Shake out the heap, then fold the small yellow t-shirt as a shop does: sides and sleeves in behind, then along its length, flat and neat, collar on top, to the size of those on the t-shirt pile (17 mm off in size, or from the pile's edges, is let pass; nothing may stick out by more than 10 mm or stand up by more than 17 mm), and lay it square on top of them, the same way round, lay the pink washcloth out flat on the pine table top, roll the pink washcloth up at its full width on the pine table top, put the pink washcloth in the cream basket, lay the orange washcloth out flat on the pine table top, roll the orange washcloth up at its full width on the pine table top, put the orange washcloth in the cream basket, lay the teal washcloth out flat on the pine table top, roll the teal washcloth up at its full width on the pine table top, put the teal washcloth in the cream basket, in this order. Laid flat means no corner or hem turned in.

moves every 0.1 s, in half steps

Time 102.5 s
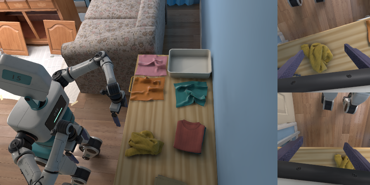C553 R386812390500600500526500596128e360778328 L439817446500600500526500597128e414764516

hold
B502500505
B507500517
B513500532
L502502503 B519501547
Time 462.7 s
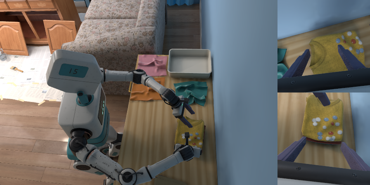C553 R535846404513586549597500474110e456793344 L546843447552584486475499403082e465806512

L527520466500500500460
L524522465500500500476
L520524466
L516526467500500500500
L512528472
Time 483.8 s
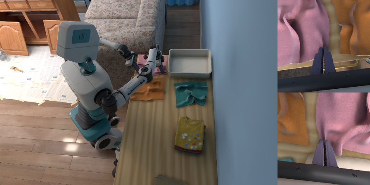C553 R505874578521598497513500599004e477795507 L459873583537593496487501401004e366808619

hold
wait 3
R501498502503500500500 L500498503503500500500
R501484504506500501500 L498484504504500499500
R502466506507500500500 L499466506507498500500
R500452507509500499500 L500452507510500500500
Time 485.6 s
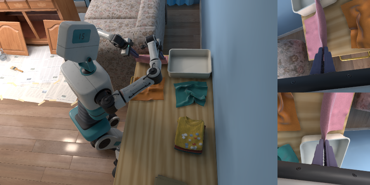C553 R505836582527592529518465592004e492776488 L458835591543587525482535408004e371790620

R496436491517510496500 L500438507518512497500e500462500
R495438486515514497500 L500438507515514497500
R494438482513516498500 L500438510515516497500
R493438480514518495500 L503440510515518497500
R492440479514520495500 L501440509514520495500
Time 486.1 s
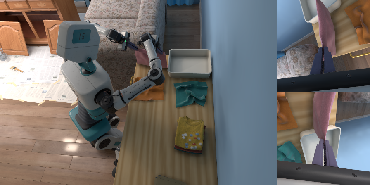C553 R504818578535585538528451583004e494769479 L458817593550581530472548417004e370781620

R491442474512522496500 L501442509514520495500
R489444471509524496500 L503444505511522495500
R490446468509524496500 L505446504509524496500
R486452463508524494500 L506448498509524496500
R484456457507526495500 L506454491508524494500
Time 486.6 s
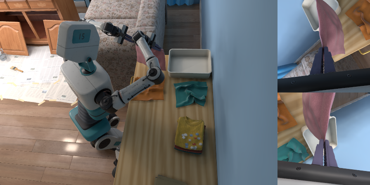C553 R501803570547580538542442570004e493760474 L459802594560576527458558430004e364777621

R483460453505526497500 L505460487507524495500
R481462450505524497500 L504462482507526495500
R482466447505524497500 L507466478505526497500
R482468447503524498500 L507468475504524495500
R481474450500524497500 L505474477502522496500
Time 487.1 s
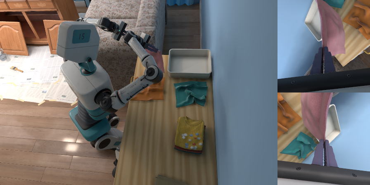C553 R496793556558576530554437556004e491753470 L461792589568572516446563445004e362775621

R482480454500522497500e481464491 L507478478502520499500
R484486464502516499500e482464488 L504486482502516499500
R490490473500512500500e486474490 L504490485502512499500
R495494486e492486496
L502498499500504500500
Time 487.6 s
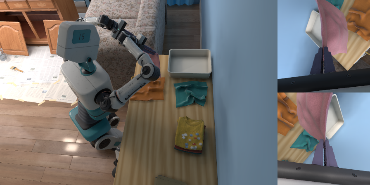C553 R492789547562575522560436548004e488746468 L462788585570571508440564453004e362775621

R500500500500502500500
L500502500500500500500
hold
hold
L500500500
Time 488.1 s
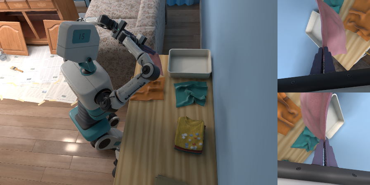C553 R492789547563575522560436547004e487746468 L462788585570571507440565453004e362775621

hold
hold
hold
hold
hold
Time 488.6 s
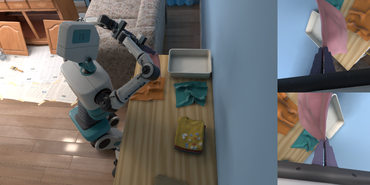C553 R492789547563575522560436547004e487746468 L462788585570571507440564453004e362775621

hold
hold
hold
hold
hold
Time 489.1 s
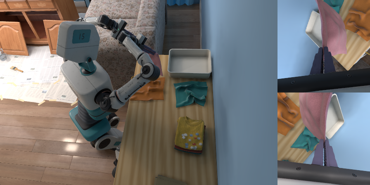C553 R492789547563575522560436547004e487746468 L462788585570571507440565453004e362775621

hold
B499500497
B497500489
B495500477
R502500499 B493500466
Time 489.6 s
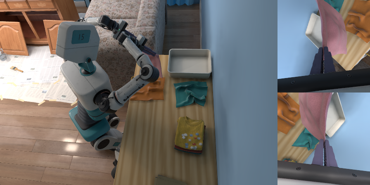C553 R493789543563575519562436545004e486746464 L464788581570571505438564455004e365775621

B490500455
R500500497 L502500499 B488501446
L500498497 B487501439
B486501433
R502500499 B485501427
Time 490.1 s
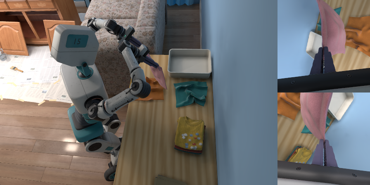C553 R496789514566575506570436531004e473746438 L476788558570571490430564469004e388775617

L500500497 B484501424
B484501423
B484501424
B484501426
R498500501500502500500 B485501429
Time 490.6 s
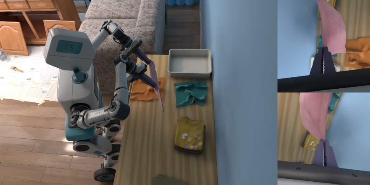C553 R491789474565575487576436510004e446746409 L484788522564571470424564491004e417775604

B487501434
B488501442
L500500503 B489501451
B491500460
B494500470
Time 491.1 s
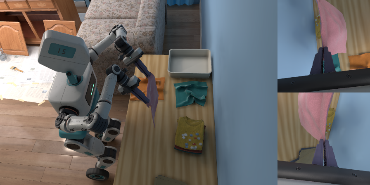C553 R479789448561575473576436493004e422746393 L483788496556571457424565507004e435775590

R501500502 B497500482
R502500503 L502502503 B499500493
R502500503500500500500 L501500504
hold
hold
